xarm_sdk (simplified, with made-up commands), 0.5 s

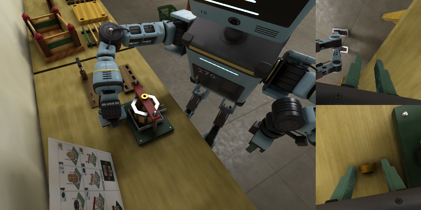R 529 -299 838, -15 -31 -94, -90 45 -1, 47. L 341 257 981, 0 0 -100, 99 -11 0, 24. Base. Camera 774 129 1566, -50 -35 -79, -60 80 3
right.set_servo_cartesian([529.3, -299.3, 838.1, -179.6, -20.2, -116.6])
right.set_gripper_position(364)
left.set_servo_cartesian([341.0, 256.8, 981.4, -179.9, 0.2, 83.7])
left.set_gripper_position(187)
base.move(0.0, 0.0, 0.0)

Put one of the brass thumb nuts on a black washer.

right.set_servo_cartesian([527.5, -304.0, 841.0, -180.0, 1.9, -116.5])
left.set_servo_cartesian([341.0, 256.9, 981.6, -179.9, 0.2, 83.7])
base.move(0.0, 0.1, 0.0)
